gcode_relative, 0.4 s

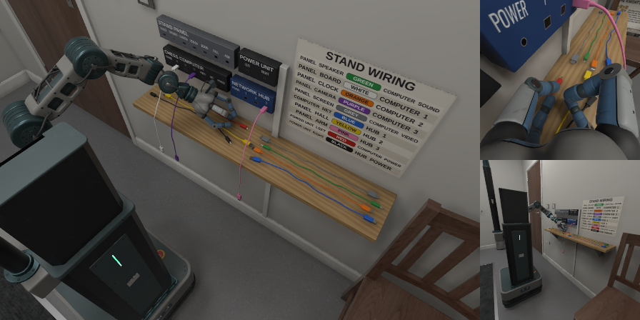R -155 -624 822, -74 -39 -54, 1 80 -60, 20, tips 0 -13 158, 21 0 124, 0 26 157, -26 0 158. Base. Camera -701 50 1693, 36 -49 -80, -80 -60 0

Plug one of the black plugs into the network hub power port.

G91 G1 X-34.8 Y-22.1 Z-9.9 A-1.5 B3.0 C1.1 S20.7
